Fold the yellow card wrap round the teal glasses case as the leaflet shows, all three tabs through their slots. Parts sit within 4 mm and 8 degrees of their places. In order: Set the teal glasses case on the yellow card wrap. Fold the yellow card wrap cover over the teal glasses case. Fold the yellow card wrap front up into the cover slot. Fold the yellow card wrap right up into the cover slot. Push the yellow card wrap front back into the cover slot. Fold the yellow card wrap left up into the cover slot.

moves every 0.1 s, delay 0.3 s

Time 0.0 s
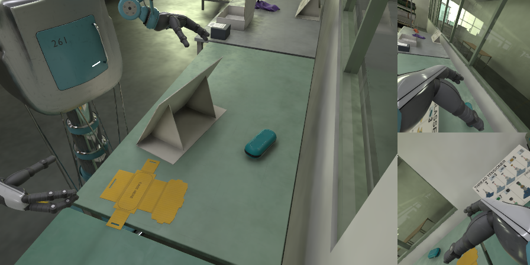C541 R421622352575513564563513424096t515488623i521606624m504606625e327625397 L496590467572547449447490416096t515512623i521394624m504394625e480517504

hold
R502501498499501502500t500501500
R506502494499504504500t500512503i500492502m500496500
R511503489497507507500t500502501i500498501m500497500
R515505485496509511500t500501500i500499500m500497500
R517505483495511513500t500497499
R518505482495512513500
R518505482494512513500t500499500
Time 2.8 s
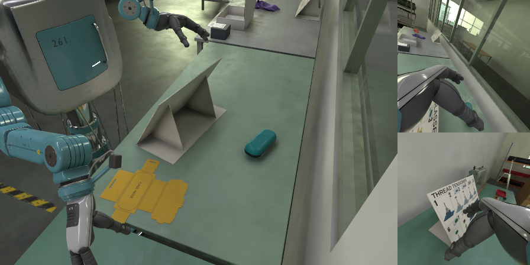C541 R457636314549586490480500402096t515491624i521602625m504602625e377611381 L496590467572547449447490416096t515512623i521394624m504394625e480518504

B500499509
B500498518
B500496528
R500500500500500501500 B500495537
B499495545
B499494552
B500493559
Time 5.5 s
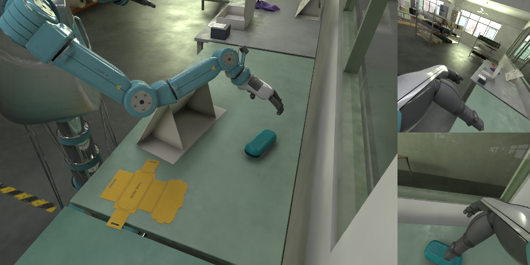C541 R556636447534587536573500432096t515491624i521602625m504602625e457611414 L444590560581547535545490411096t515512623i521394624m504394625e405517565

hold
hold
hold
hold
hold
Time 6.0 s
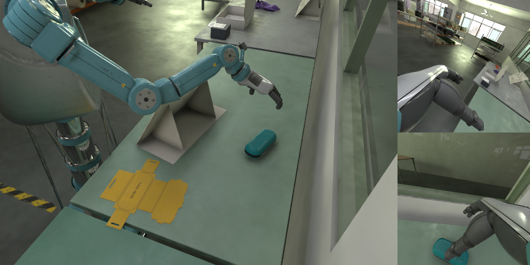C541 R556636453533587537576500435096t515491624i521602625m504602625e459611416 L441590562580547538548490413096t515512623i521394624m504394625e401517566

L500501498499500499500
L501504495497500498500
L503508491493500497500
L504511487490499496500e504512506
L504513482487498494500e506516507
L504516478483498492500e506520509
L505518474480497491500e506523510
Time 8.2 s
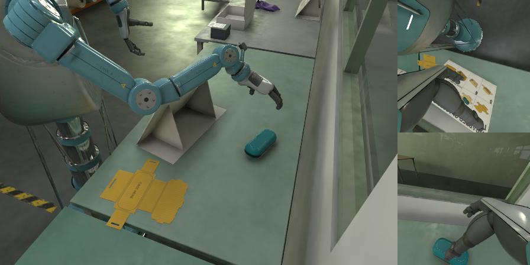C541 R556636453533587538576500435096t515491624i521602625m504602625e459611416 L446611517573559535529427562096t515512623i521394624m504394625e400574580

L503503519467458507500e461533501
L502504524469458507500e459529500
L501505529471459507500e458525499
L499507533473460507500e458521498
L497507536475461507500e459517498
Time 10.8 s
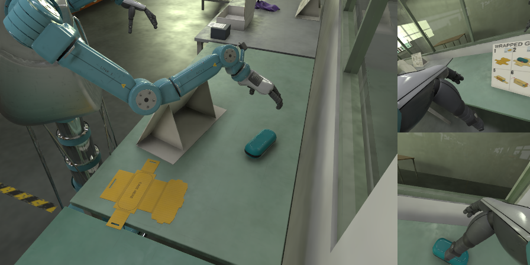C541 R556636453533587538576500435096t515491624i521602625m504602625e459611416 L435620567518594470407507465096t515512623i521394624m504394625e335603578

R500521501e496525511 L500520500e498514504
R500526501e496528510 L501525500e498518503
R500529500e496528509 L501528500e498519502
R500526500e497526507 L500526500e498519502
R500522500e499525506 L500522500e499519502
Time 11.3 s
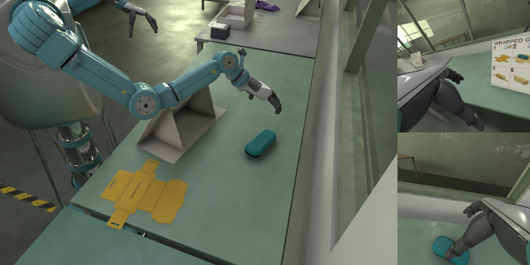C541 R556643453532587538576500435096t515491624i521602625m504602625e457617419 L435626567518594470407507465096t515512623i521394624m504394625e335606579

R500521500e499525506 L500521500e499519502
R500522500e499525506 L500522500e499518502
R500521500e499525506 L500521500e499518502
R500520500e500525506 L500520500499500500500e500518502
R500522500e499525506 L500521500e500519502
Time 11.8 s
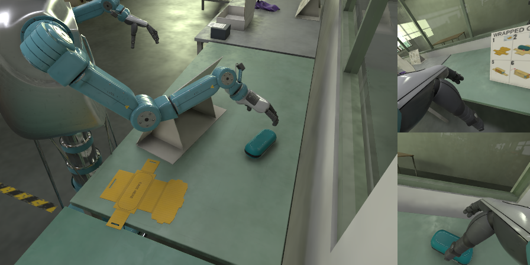C541 R556656453532587538576500435096t515491624i521602625m504602625e456630422 L435639567518594470407507465096t515512623i521394624m504394625e334616580

R500521500e499525507 L500521500e500519502
R500520500e499525507 L500520500e500518502
R500519500e499525508 L500520500e500518502
R500516500e500524510 L499517500e500517503
R500510500e500519511 L499510500e500512504
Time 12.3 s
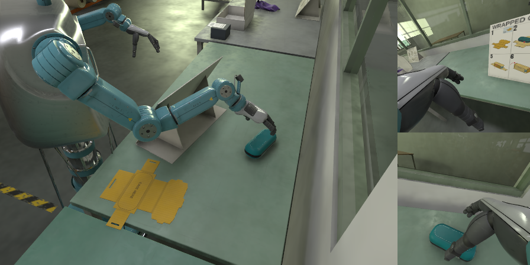C541 R556667453533587538576500435096t515491624i521602625m504602625e455644426 L435650567518594470407506465096t515512623i521394624m504394625e333626581

Re499509509
R500499500 L500500500501500500500
hold
hold
hold
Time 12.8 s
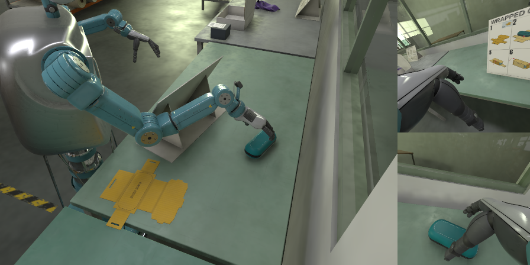C541 R556672453533587538576500435096t515491624i521602625m504602625e455654430 L435656567518594470407506465096t515512623i521394624m504394625e333632583

hold
R500499501
R503495504501499499500e503499497
R506488510501498497500e508496492
R508482515502497495500e512494487
R509478519503497494500e515491482
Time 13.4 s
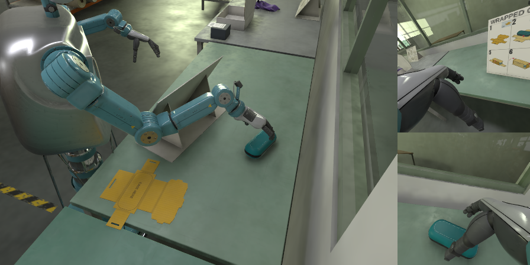C541 R556672453533587537576500435096t515491624i521602625m504602625e455653430 L435656567518594470407506465096t515512623i521394624m504394625e333632583

R508479521503496495500e519488478
R506484520502496496500e520485475
R503491516502496498500e520484472
R501500509501497500500e519482470
R499509500500499502500e517481469
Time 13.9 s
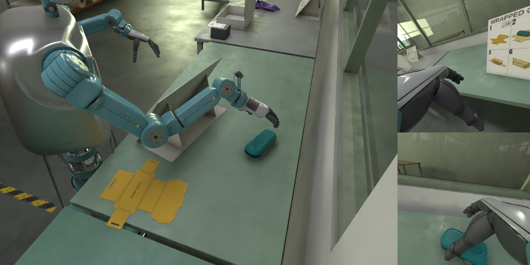C541 R560663461537583542579496438096t515491624i521602625m504602625e461650423 L435656567518594470407506465096t515512623i521394624m504394625e333632583

R498516491499502504500e514481470
R497520483498504505500e511482472
R498521478498505505500e509483475
R498518477498505505500e506486479
R498514480498504504500e504489484
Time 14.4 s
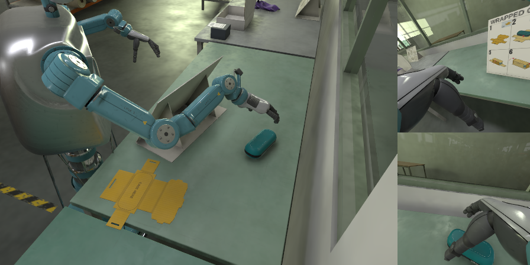C541 R561664464536583543580496440096t515491624i521602625m504602625e470640409 L435656567518594470407506465096t515512623i521394624m504394625e333632583

R499509487e502493490
R500504494500501501500
R500502498
hold
hold
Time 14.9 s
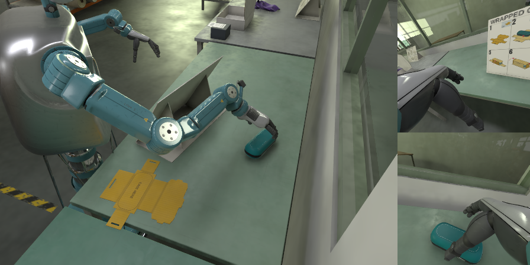C541 R559672454534586538575499434096t515491624i521602625m504602625e473634399 L435656567518594470407506465096t515512623i521394624m504394625e333632583

hold
R500505501t500503500i500498500
R500511501t500506501i500495501m500498500
R501520501t500502500i500497500
R502526502t500504501i500496501m500498500
R502529503499500500500t500499500i500501500m500498500
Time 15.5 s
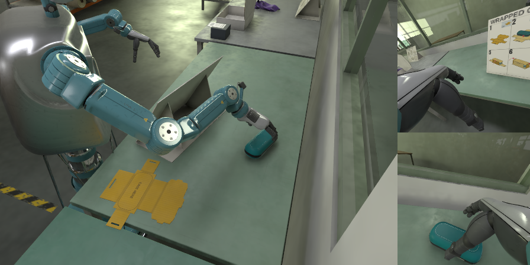C541 R559674453533586538575500434093t515493624i521601625m504602625e473634399 L435656567518594470407506465096t515512623i521394624m504394625e333632583

R501528502t500501500i500498500m500497500
R500522502t500502499i500497499m500495500
R500516501m500495500
R501508501t500503500i500496500m500495500
Rt500502500i500499500m500499500
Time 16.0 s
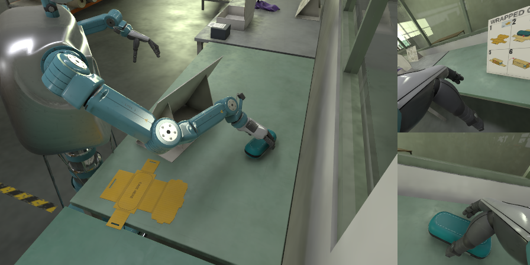C541 R560687454533587537575500434086t515496625i521596626m504598625e472638404 L435656567518594470407506465096t515512623i521394624m504394625e333632583

Rt500506501i500495501m500498500
Rt500501500i500497500m500498500
Rt500506500i500493500m500492500
Rt500509500i500489500m500488500
Rt500510500i500488500m500488500
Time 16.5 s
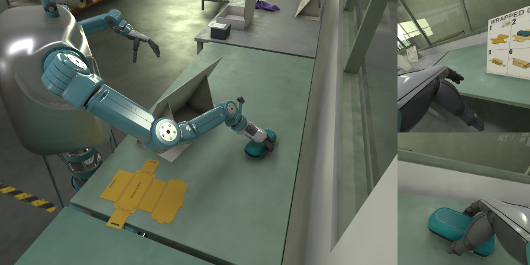C541 R560690455533587537575500434075t515502625i521591626m504593625e471639405 L435656567518594470407506465096t515512623i521394624m504394625e333632583

Rt500499500i500500499m500501500
Rt500509500i500498500m500500499
Rt501518500i500493500m500498499
Rt501522499i500488500m500494499
Rt501519499
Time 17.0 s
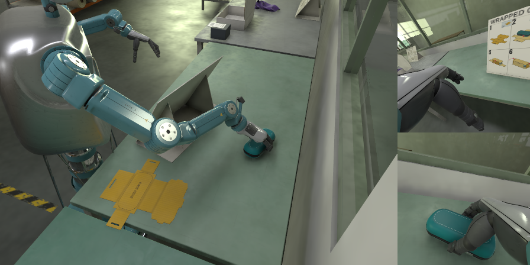C541 R560690455533587537575500434068t515503625i521585625m504586626e471639405 L435656567518594470407506465096t515512623i521394624m504394625e333632583

Rt501519498i499486499m500492499
hold
hold
Rt501520499
hold
R500497500
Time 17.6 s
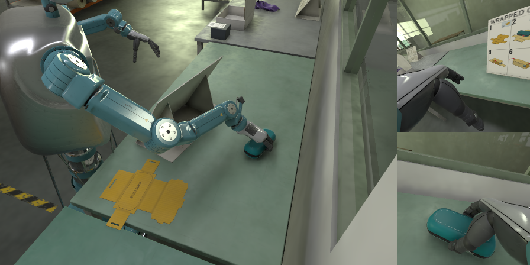C541 R560690455533587537575500434065t515506624i521586625m504586625e471639405 L435656567518594470407506465096t515512623i521394624m504394625e333632583

R499491500
R498482500e504493491
R496471500
R494468500500497500500
R491474499500491501500
R489481499500486501500
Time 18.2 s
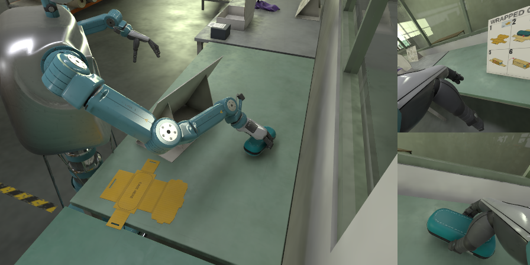C541 R560685455533587537575499434065t515506624i521585625m504586625e472638404 L435656567518594470407506465096t515512623i521394624m504394625e333632583

R487485500500483500500
R488488501500484500500
R490491501500487500500
R494494500500492500500
R496497500500495500500
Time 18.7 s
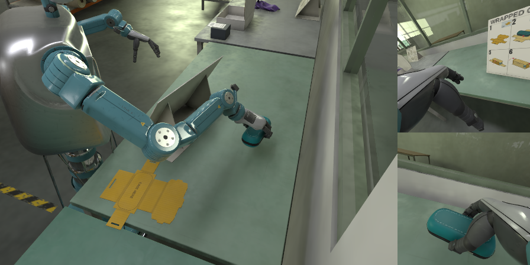C541 R554674455525587543587499450065t515506624i521585625m504586625e471634393 L435656567518594470407506465096t515512623i521394624m504394625e333632583

hold
R499500500501499501500
hold
hold
hold
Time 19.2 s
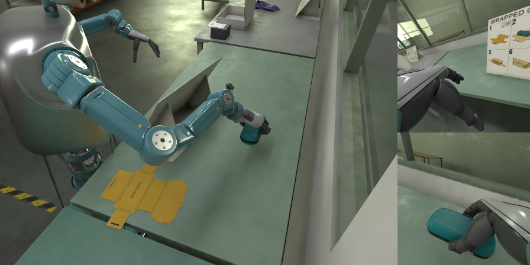C541 R551671455520587545592499460065t515506624i521585625m504586625e471633388 L435656567518594470407506465096t515512623i521394624m504394625e333632583

B497499497
B488496488
B475492475
B463488462
Rt500520498 B453486452
B445484445
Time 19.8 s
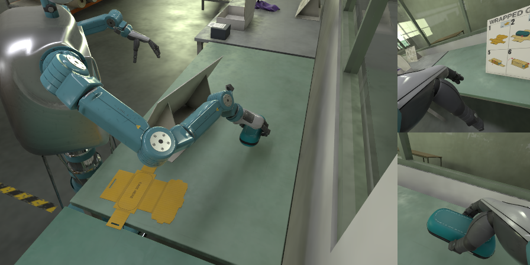C541 R550672452520587545591500459065t515506624i521585625m504586625e468633385 L435656566517594470406506466096t515512623i521394624m504394625e334632582

B441483441
B441483440
B444484443
R501500501499500500500 B450485449
B459487457
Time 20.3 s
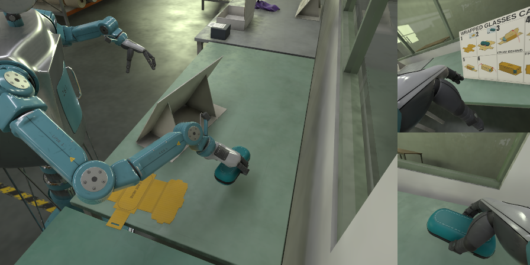C541 R523672402528587541582500443065t515506624i521585625m504586625e431633352 L431656535511594467401506484096t515512623i521394624m504394625e335632570

B469490468
B481494481
hold
hold
hold
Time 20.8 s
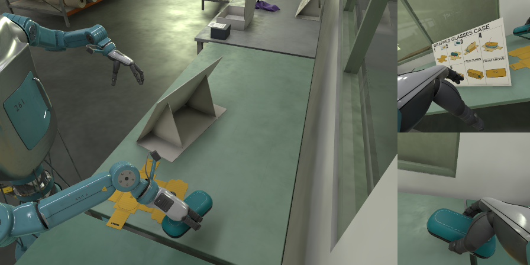C541 R489671359535587535571500429065t515506624i521585625m504586625e389632327 L422656507505594466400507502096t515512623i521394624m504394625e334632559

hold
hold
hold
hold
R497500503500499500500 L499503494501501501500t500497501i500503501m500504500
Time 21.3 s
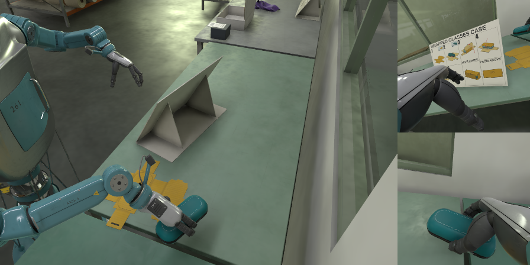C541 R487672357535587534570500429065t515506624i521585625m504586625e387633326 L422656506505594466400506503096t515512623i521394624m504394625e334632558

R493500506500498500500 L497507487502501502500t500491501i500509501m500509500
R488502511500496500500 L494515476503502504500t500488501i500511501m500512500
R483502517500494500500 L492521465505504505500t500488500i500512500m500512500
R476503523500491500500 L490526457506505506500t500496500i500502500m500502500
R472504528500490500500 L489528453506505507500t500481501i500512501m500507500
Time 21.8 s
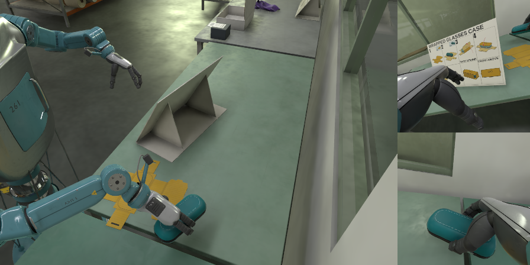C541 R486672359535587535571500429065t515506624i521585625m504586625e386633325 L421657503503594467400505504094t515508624i521399626m504398625e335633558

R470504530500489500500 L489528451506505507500t500498500i500500499m500501500
R470503530500489500500 L490527451507505507500t500485499i500509500m500506500
R470503530501489500500 L493523453506504506500t500506499i500497499m500501500
R470504530501489501500e492501495 L496519456504501504500i500498500
R470504530500489501500e494501496 L499514461500494501500m500499500
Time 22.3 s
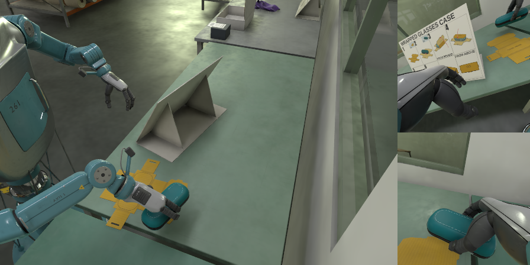C541 R473673371530587539581499441065t515506624i521585625m504586625e380635322 L415670482491597477401493512062t515489625i521414626m504410625e348645547

R470504530500489500500e494503498 L502511465497487497500
R471505529500489500500e493505500 L504508466495484495500
R473507527500489500500e494505501 L505506466494483494500
R477511523500492500500 L506505466494482494500
R481515519501496500500 L507504466495482495500
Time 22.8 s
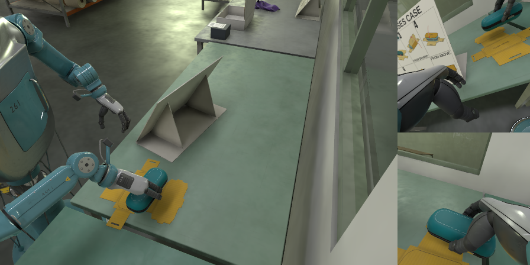C541 R457675387522587544590499457065t515506624i521585625m504586625e376637320 L414680461487597480401488506068t515495624i521411626m504411625e357659527

R485517515t502520499 L508503465495483495500
R489518511 L508504466495483494500
R494514506 L506504472495486495500
R496510504 L504502480496490496500
R498506502 L503501488498494498500
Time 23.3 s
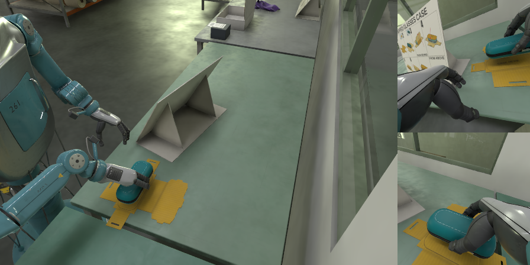C541 R446681398517587547595499468065t515506624i521585625m504586625e373641322 L418682442504595469403496475069t515495624i521411626m504411625e354667506

R498504502 L502501493499497499500
hold
hold
hold
hold
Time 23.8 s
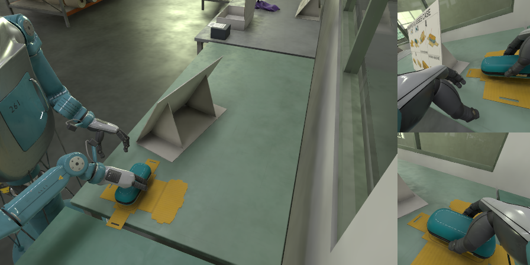C541 R444686400517587547595499468065t515506624i521585625m504586625e371644324 L421683433515593466409500460069t515495624i521411626m504411625e352668495

R501503500500499500500
R502506500
R501507500
R500507500
R500506500
R501506500t500515500i500490500m500495500
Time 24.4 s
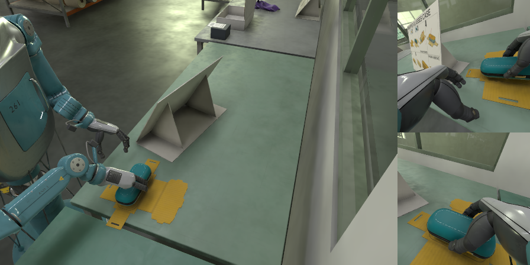C541 R444688400516587547595499469065t515506624i521585625m504586625e371644324 L421683432515593466408500460069t515495624i521411626m504411625e352668495

Rt500505500i500497500m500498500
Rt500499500i500501500m500501500
Ri500502500m500502500
Rt500499500i500502500m500502500
Rt500499500i500503500m500503500
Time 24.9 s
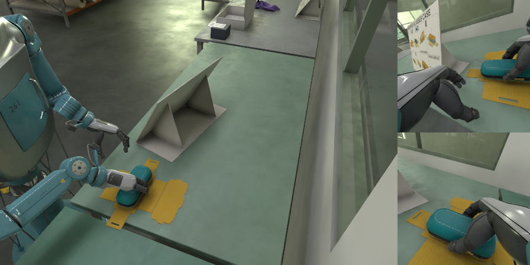C541 R444690400516587547595499469066t515505624i521585625m504586625e370645325 L420683433515593466408500460069t515495624i521411626m504411625e352668495

Rt500495500i500506500m500506500
Rt500491500i500510500m500510500
Rt500493500
hold
R500499500
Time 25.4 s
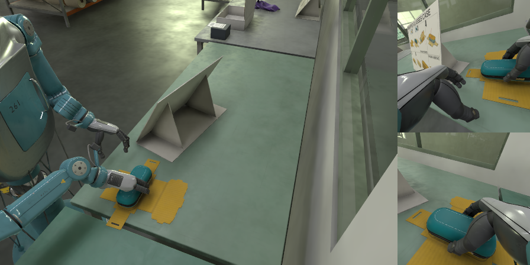C541 R444691400516587547595499469073t515502624i521590625m504590625e370645325 L421683433515593466408500460069t515495624i521411626m504411625e352668495

R500495500
R500489500
R500480500e507491495
R501472499499499500500t500498500i500503500m500503500
R505472495497496501500t500495499i500506499m500505500
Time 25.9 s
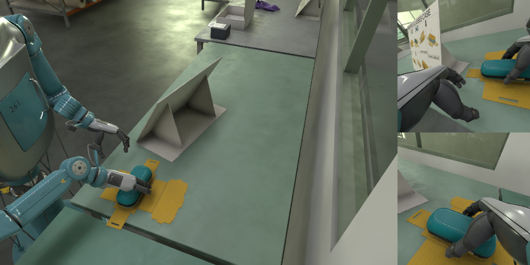C541 R444690400516587547595499469088t515495624i521598625m504598625e370645325 L421683433515593466408500460069t515495624i521411626m504411625e352668495

R509477490495493501500m500505500
R514485485493490501500i500502500
R517490482492489501500t500499500
R515494484493490501500
R510496489495493501500
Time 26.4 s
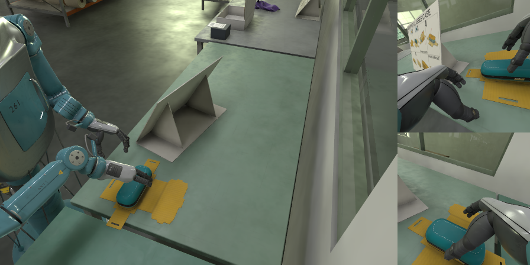C541 R446678398513589544596499473096t515491624i521603625m504603625e375639322 L421683433515593466408500460069t515495624i521411626m504411625e352668495

R505498495
R502499498499499500500
hold
hold
hold
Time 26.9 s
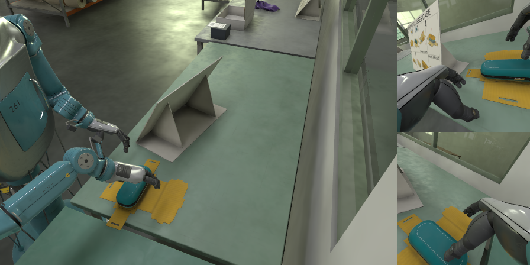C541 R452675391506593537599498488096t515490624i521604625m504604625e379632319 L421683433515593466408500460069t515495624i521411626m504411625e352668495

Ri499500500m500493500
Rt500499500i497501500m500468494
Rt500498500i496502499m501447472
Ri496502499m502453455
hold
Rt500499500
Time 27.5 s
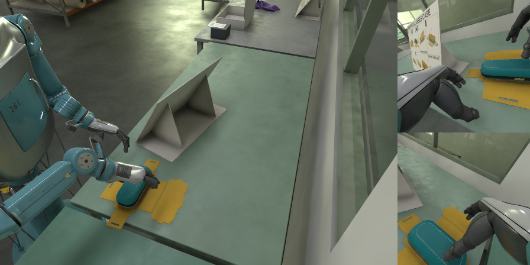C541 R452675391506593536599498488088t515489623i519603625m504581622e379632319 L421683433515593466408500460069t515495624i521411626m504411625e352668495

Rm501499491
Rm501499494
Rt500503501i499498501
R503500498498498500500t500508501i499492501 L502501499500498499500
R507501495496495500500t500511501i500489501 L504502498500497499500
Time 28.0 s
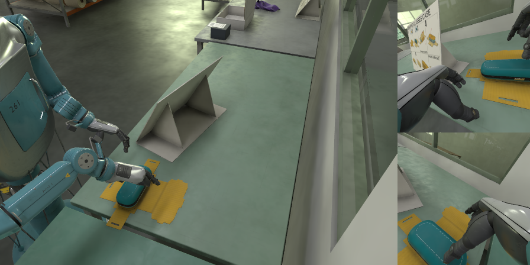C541 R452675391506593536599498488072t515488623i516605624m506544577e379632319 L421683433515593466408500460069t515495624i521411626m504411625e352668495

R512502492493490501500t500512500i500487498 L509504495499495498500
R516503489491487501500t500510497i500487491 L513505493499493497500
R518502489490486501500t500511491i500487484 L516506491498490497500
R518502489490486501500t501513483i501490485 L518507489498489496500e508498483
R517503489490486501500i500497493 L519507489498489496500e513496487
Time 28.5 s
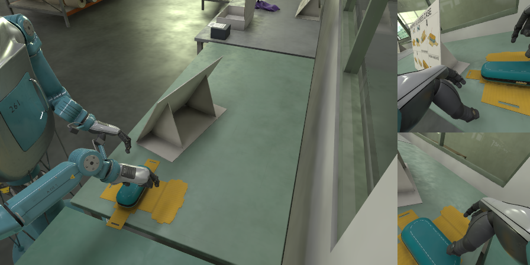C541 R455676389502595530600498498050t515501624i515590624m507543574e380630319 L423684431519592466411502455069t515495624i521411626m504411625e352668493

R516505489490486501500t499504492i500499498 L519507490498489496500e518495490
R516506489490486501500t498500500i500499499 L518507491498490496500e519493491
R516509489490486501500t499505500i501493497m500500497 L517508491499491496500e520493492
R519514488490487501500t500503499i500498499m500500499 L517508492499494497500e521492495
R521521485490487501500t501500498i500502500m500500501 L516509494e521492499
